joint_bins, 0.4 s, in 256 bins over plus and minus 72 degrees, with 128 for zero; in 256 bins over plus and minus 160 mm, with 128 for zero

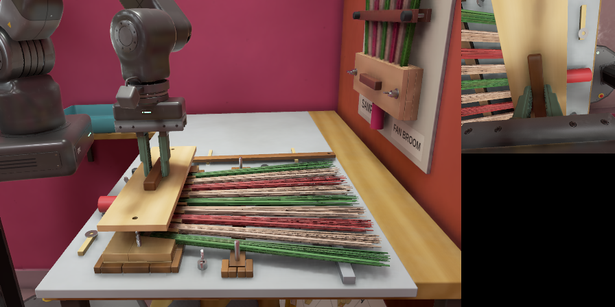R joints 40 43 98 0 39 62, 364 -337 102, 0 0 -100, -98 19 0, 19. Torso joints 508. Base. Camera 406 -969 349, 13 93 -34, 99 -15 -4

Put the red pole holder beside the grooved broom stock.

128 130 128 129 125 127 0 128 128 128 128
